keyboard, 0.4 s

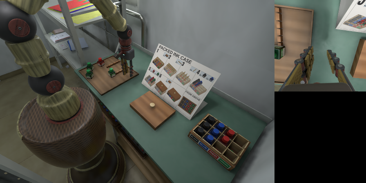R -70 604 767, 1 100 -1, 77 -2 -64, 38. Base. Camera 715, -1 72 70, 100 2 0

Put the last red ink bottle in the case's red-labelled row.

> a83 f1 w79 q2
